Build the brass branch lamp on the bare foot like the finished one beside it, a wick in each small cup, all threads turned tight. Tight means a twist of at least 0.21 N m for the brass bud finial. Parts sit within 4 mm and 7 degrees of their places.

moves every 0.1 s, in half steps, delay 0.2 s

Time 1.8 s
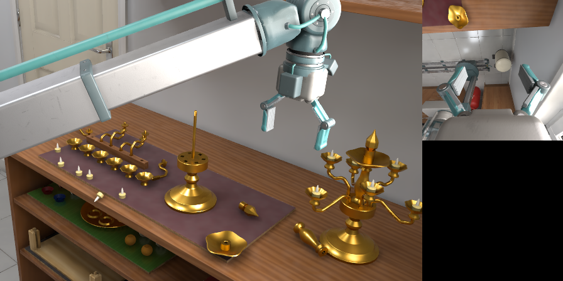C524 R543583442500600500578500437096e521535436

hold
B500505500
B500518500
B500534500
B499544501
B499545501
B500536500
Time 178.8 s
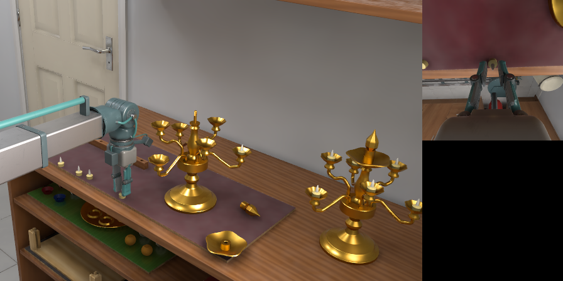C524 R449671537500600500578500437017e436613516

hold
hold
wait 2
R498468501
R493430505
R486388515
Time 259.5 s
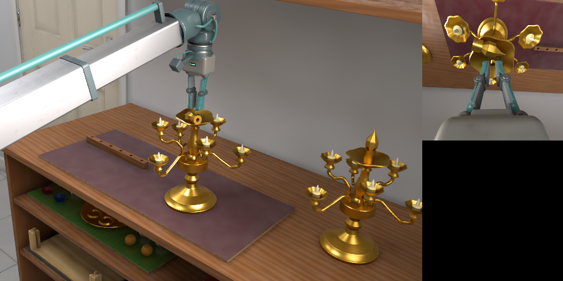C524 R497605540500600500415500553024e482554521

hold
hold
R500500500500478500500
R500500500500442500500
R500500500500406500500
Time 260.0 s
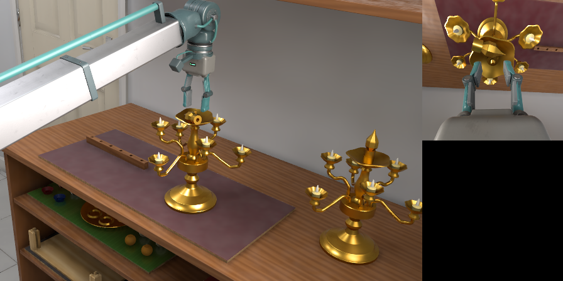C524 R497605540500600500411500546042e482554521

R500500500500384500500
R500500500500374500500
R500500500500372500500
R500500500500370500500
R500500500500370500500
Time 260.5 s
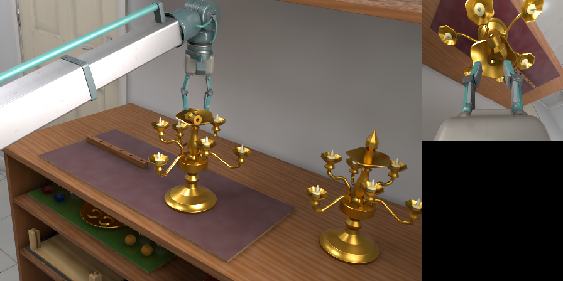C524 R497605539500600500405500468042e482554522

R500500500500370500500
R500500500500370500500
R500500500500370500500
R500500500500370500500
R500500500500370500500
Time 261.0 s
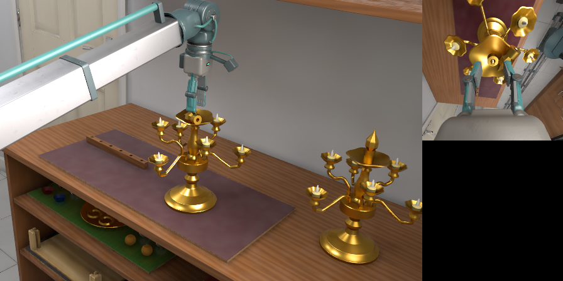C524 R497605539500600500477500403042e482554521

R500500500500370500500
R500500500500370500500
R500500500500370500500
R500500500500370500500
R500500500500370500500
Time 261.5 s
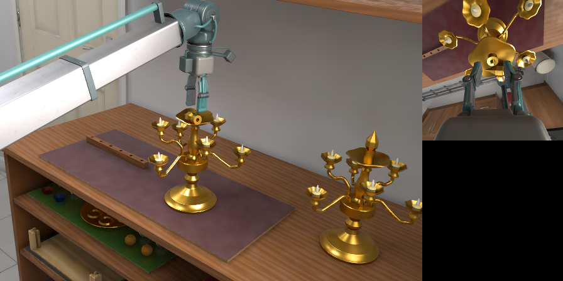C524 R497605539500600500570500429042e482554521

R500500500500370500500
R498500501500370500500
R498500501500370500500
R500500500500370500500
R500500500500370500500
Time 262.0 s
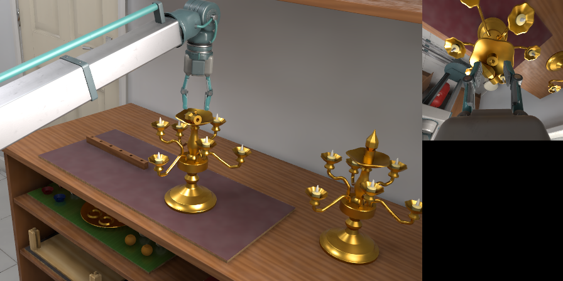C524 R497605540500600500598500522042e482554521

R500500500500370500500
R500500500500370500500
R500500500500370500500
R500500500500376500500
R500500500500388500500
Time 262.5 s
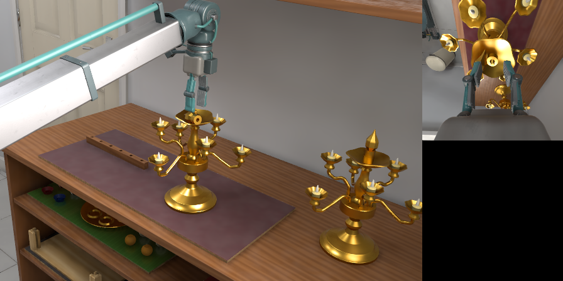C524 R497605540499600500524500597042e482554521

R500500500500416500500
R500500500500452500500
R500500500500482500460
R500500500500496500460
R500500500500500500460
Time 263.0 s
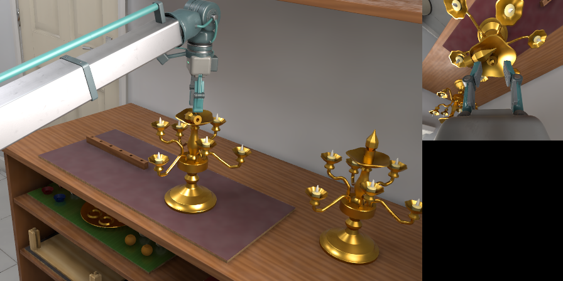C524 R497605540500600500477500597041e482554522

hold
hold
hold
hold
hold
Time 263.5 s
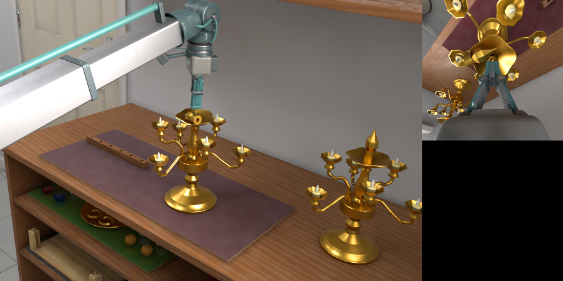C524 R497605540500600500477500597000e482554522

R500500500500522500500
R500500500500558500500
R500500500500594500500
R500500500500616500500
R500500500500626500500
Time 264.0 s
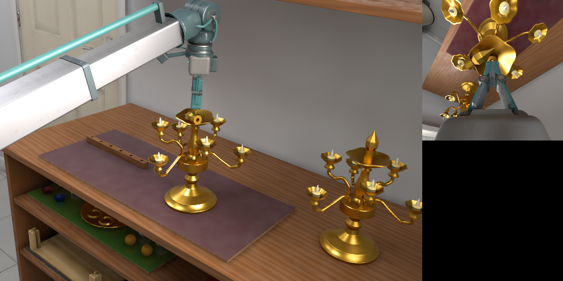C524 R497605540499600500506500600000e482554522

R500500500500628500500
R500500500500630500500
R500500500500630500500
R500500500500630500500
R500500500500630500500
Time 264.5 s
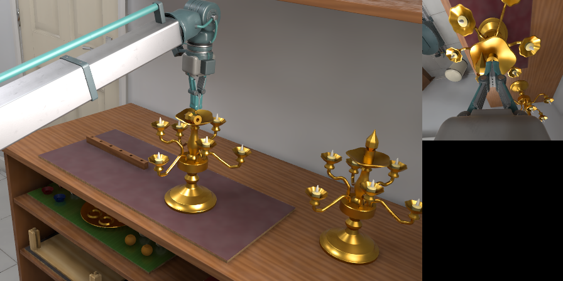C524 R497605540500600500591500541000e482554521

R500500500500630500500
R500502500500630500500
R500502500500630500500
R500500500500630500500
R500500500500630500500
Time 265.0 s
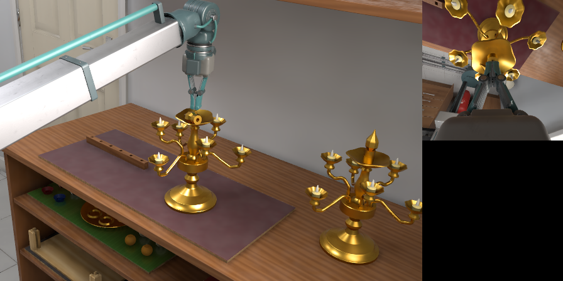C524 R497605540500600500583500444000e481554521

R500500500500630500500
R500500500500630500500
R500500500501630502500
R500500500501630502500
R500500500500630500500
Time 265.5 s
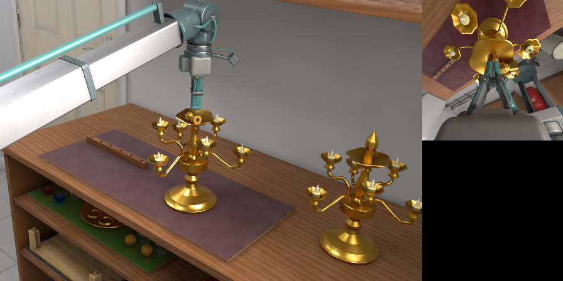C524 R497605540500600500497500400000e481554521

R500500500500630500500
R500500500500630500500
R500500500500630500500
R500500500500630500500
R500502500500630500500
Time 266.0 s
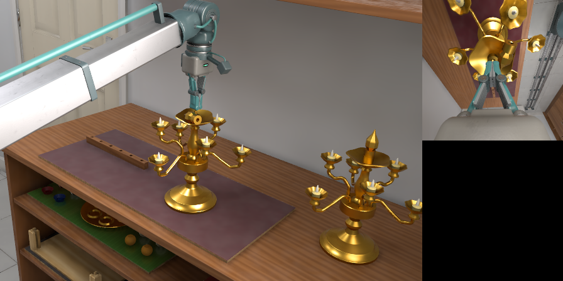C524 R497605540500600500414500450000e481554521

R500502500500630500500
R500500500500624500500
R500500500500612500500
R500500500500584500500
R500500500500548500500
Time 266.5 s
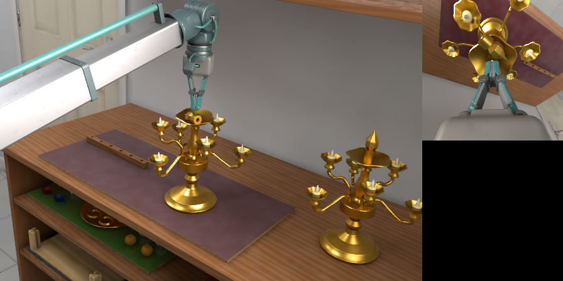C524 R497605540500600500408500540000e482555522

hold
hold
hold
R500500500500500500540
R500500500500500500540
R500500500500500500540
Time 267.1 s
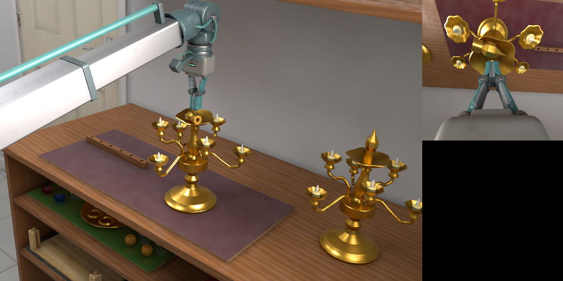C524 R497605540500600500415500552000e482555522

R500500500500500500540
R500500500500500500532
hold
hold
hold
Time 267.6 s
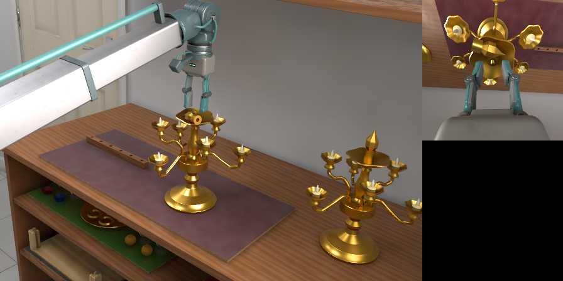C524 R497605540500600500415500553042e482555522

R500500500500494500500
R500500500500460500500
R500500500500422500500
R500500500500392500500
R500500500500378500500
R500500500500372500500
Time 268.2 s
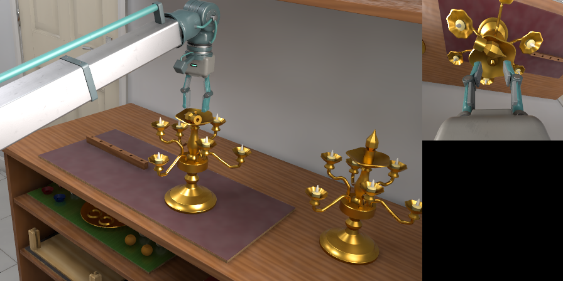C524 R497605540500600500403500525042e482555522

R500500500500370500500
R500500500500370500500
R500500500500370500500
R500500500500368500500
R500500500500368500500
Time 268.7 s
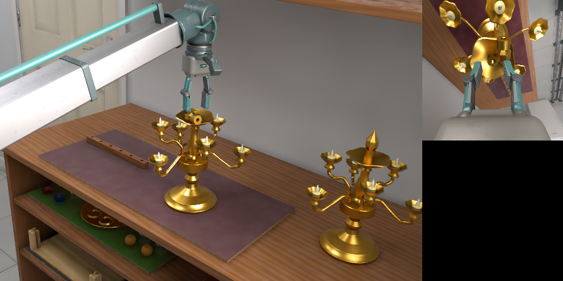C524 R497605540500600500426500433042e481555521

R500502500500370500500
R500502500500370500500
R500502500500370500500
R501502502500368500500
R501502502500368500500
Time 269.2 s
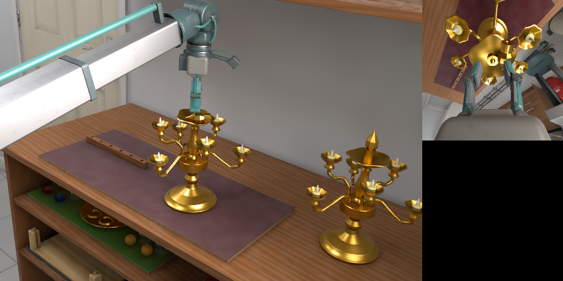C524 R497605539500600500518500402042e481554521

R501502502500368500500
R500502500500370500500
R500502500500370500500
R500502500498370501500
R500502500498370501500
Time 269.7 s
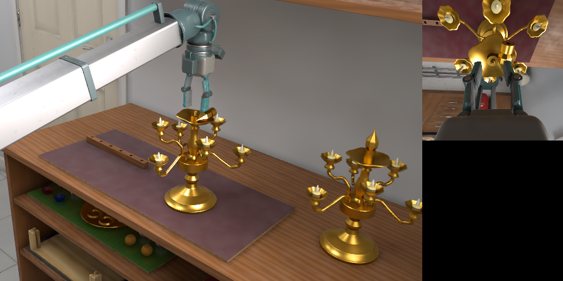C524 R497605539500600500596500473042e481554521

R500502500498368501500
R500502503500370500500
R498502501500380500500
R498504501500398500500
R500502500500434500500
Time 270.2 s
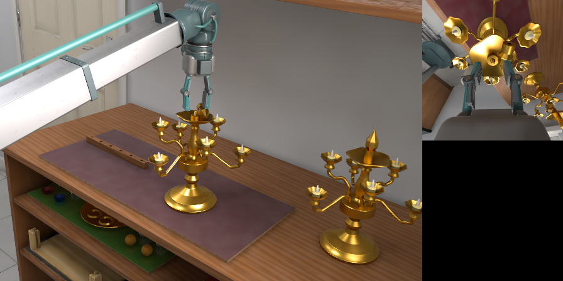C524 R497605539500600500580500560042e482554521

R500502500498468501460
R500502500498492501460
R500502500498500501460
R499504498500502500462
hold
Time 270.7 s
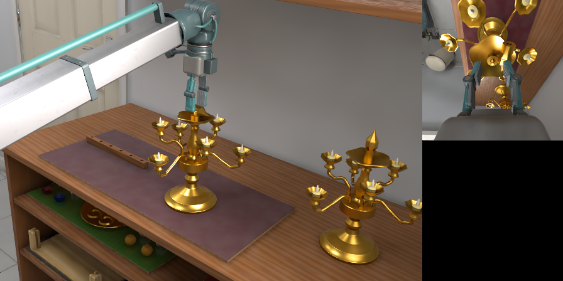C524 R497604540500600500552500585027e482554521

R500500500500500500500
hold
hold
R500500500500506500500
R500500500500540500500
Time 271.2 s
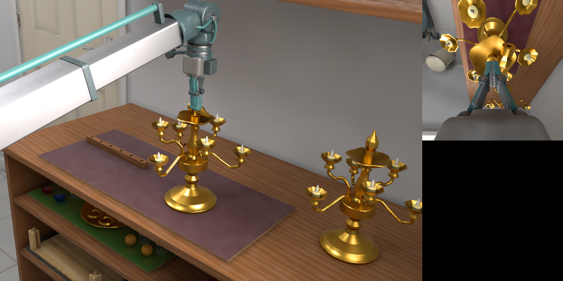C524 R497605540500600500552500585000e482555521

R500500500500580500500
R500500500500610500500
R500500500500624500500
R500500500500630500500
R500500500500632500500
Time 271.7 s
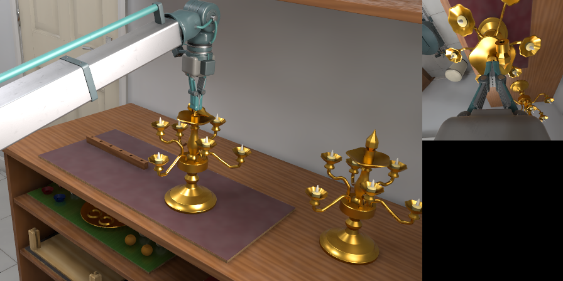C524 R497605539500600500586500550000e482555521

R500500500500634500500
R500500500500634500500
R500500500500634500500
R500500500501632502500
R500500500501632502500
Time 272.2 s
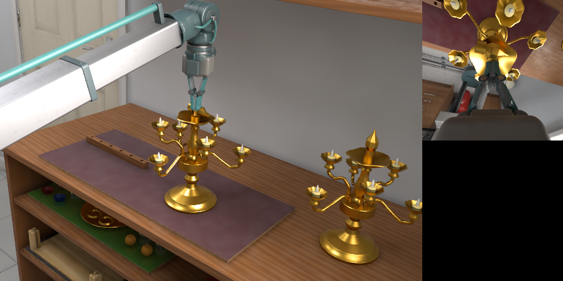C524 R497605539500600500582500443000e481555521

R500500500500634500500
R500500500500634500500
R500500500500634500500
R500502500500632500500
R500502500500630500500
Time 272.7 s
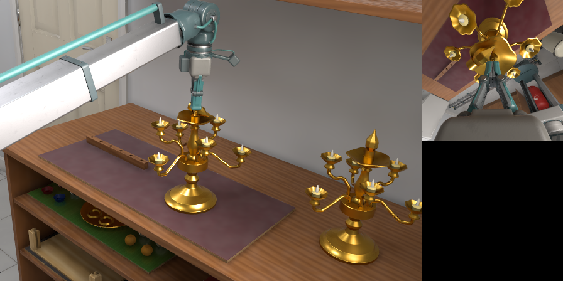C524 R497605539500600500493500400000e481555521

R500500500500622500500
R500500500500604500500
R500500500500568500500
hold
R500500500500510500500
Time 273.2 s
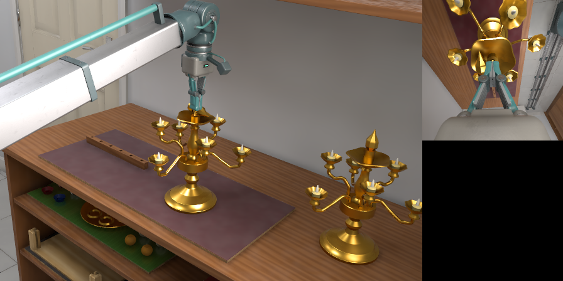C524 R497605539500600500420500440000e481555521

hold
hold
R500500500500526500500
R500500500500548500500
R500500500500546500500
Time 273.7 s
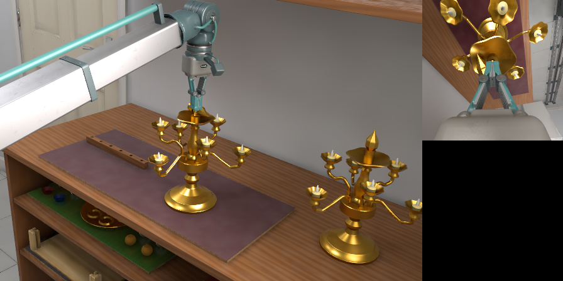C524 R497605539500600500415500447000e481555521

hold
hold
hold
hold
R500500500500528500500
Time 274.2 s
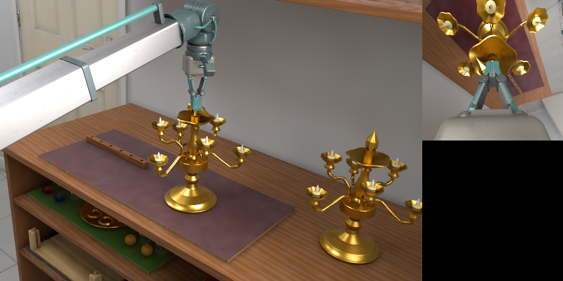C524 R497605539500600500406500465000e481555521

R500500500500550500500
R500500500500546500500
hold
hold
hold
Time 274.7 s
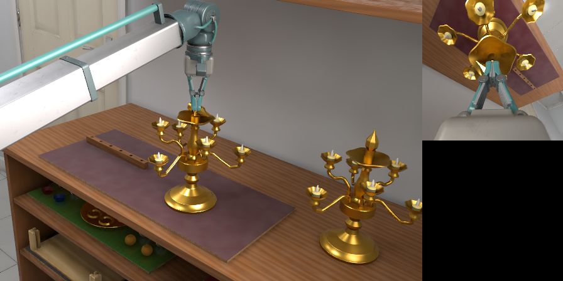C524 R497605539500600500401500488000e482555521

hold
R500500500500528500500
R500500500500550500500
R500500500500546500500
hold
hold
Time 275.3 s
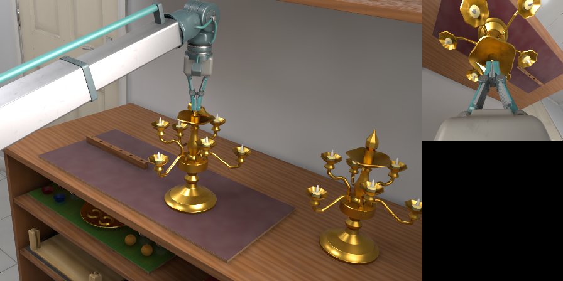C524 R497605539500600500400500507000e482555521

hold
hold
R500500500500528500500
R500500500500550500500
R500500500500546500500
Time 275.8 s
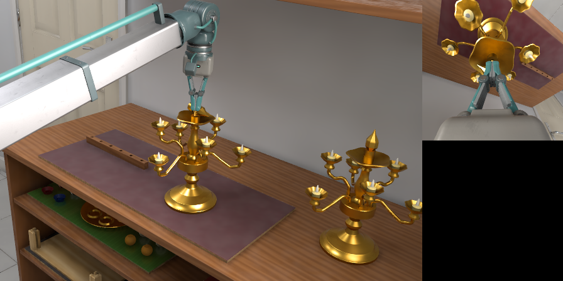C524 R497605539500600500401500517000e482555521

R500500500500524500500
hold
hold
hold
R500500500500500500540
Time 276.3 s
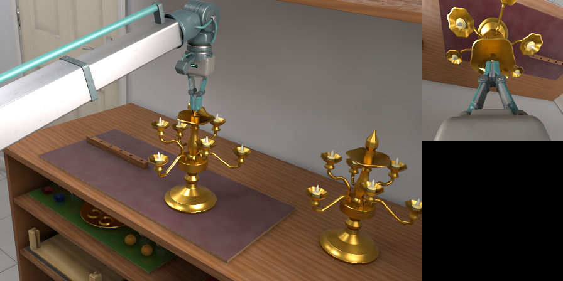C524 R497605539500600500407500537000e482555521

R500500500500500500540
R500500500500500500540
R500500500500500500538
hold
hold
hold
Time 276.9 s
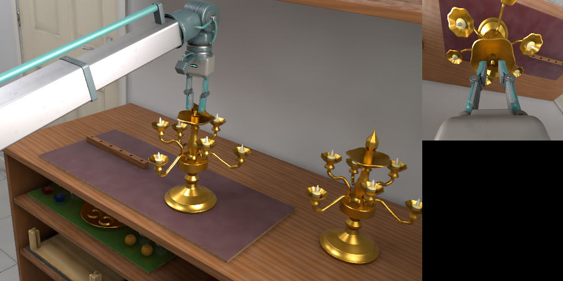C524 R497605539500600500407500537036e482555521

hold
R500500500500478500500
R500500500500440500500
R500500500500402500500
R500500500500378500500
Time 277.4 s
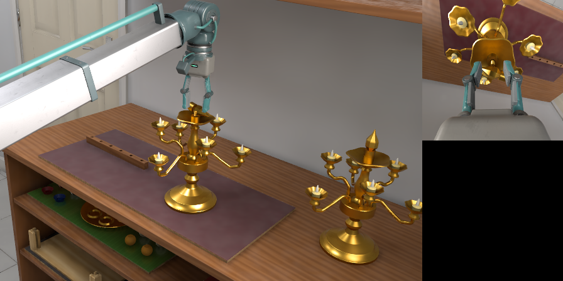C524 R497605539500600500403500523042e482555521

R498500501500370500500
R498500501500366500500
R500500500500366500500
R500500500500364500500
R500500500500364500500
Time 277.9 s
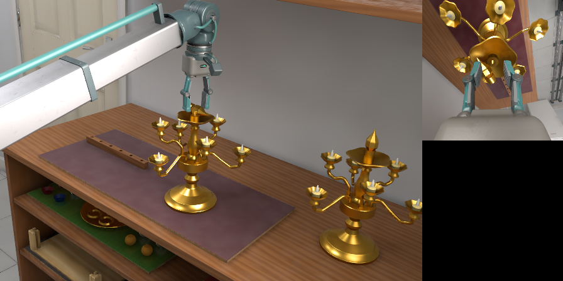C524 R497605540500600500427500432042e481555521

R500500500500364500500
R500500500500372500500
R500502500500384500500
R500502500500412500500
R500502500500450500500
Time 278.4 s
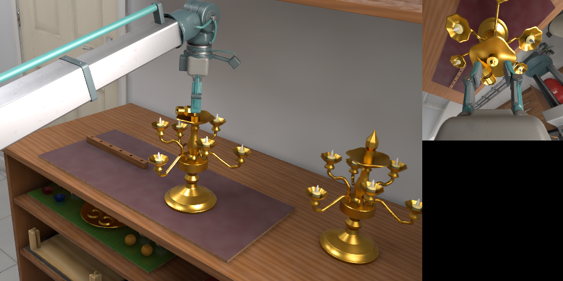C524 R497605540500600501526501403042e482555521

R500502500498480501460
R500502500498496501460
R500502500500500500460
R500502500499500498460
R500502497499500498500
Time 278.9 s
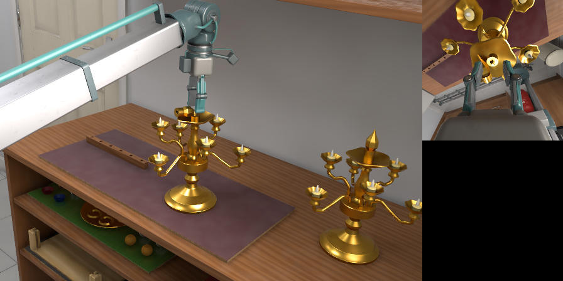C524 R497605540499600501540501408032e482554521

hold
R500502500
hold
R500500500500516500500
R500500500500540500500
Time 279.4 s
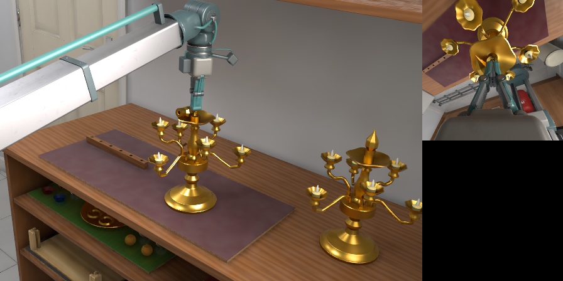C524 R497605539500600500540500408000e481555521

R500500500500548500500
R500500500500534500500
hold
hold
hold
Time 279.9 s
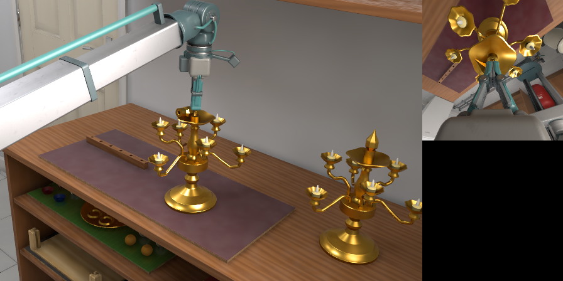C524 R497605539500600500517500401000e481555521

R500500500500528500500
R500500500500550500500
R500500500500546500500
hold
hold
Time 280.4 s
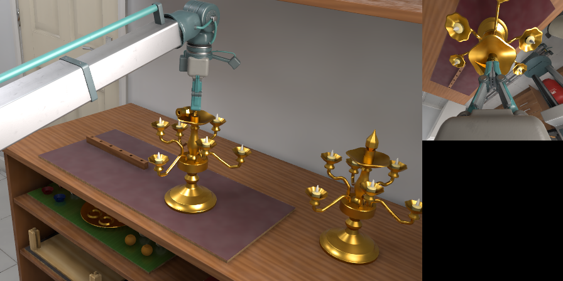C524 R497605539500600500495500400000e481555521

hold
hold
R500500500500528500500
R500500500500550500500
R500500500500546500500
R500500500500524500500
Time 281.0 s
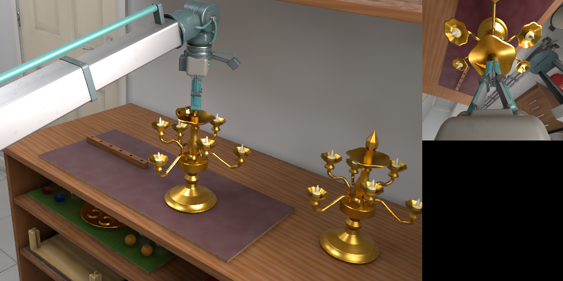C524 R497605539500600500484500401000e481555521

hold
hold
hold
R500500500500526500500
R500500500500550500500
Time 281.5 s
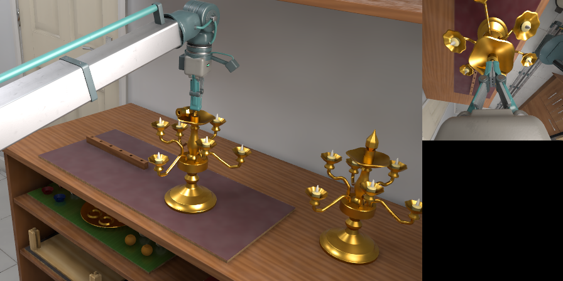C524 R497605539500600500468500405000e481555521

R500500500500546500500
hold
R500500500500508500500
hold
hold
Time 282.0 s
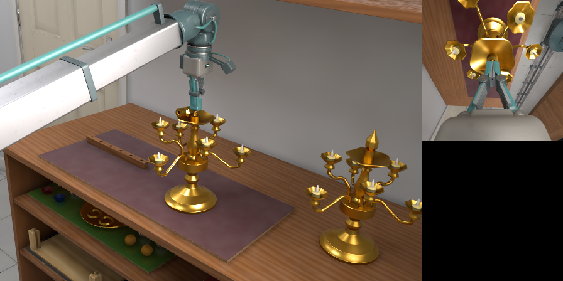C524 R497605539500600500446500416000e481555521

R500482500500494500500
R497468500501482502538
R490468497504452502500
R482482495506422505500
R475494496509398506500
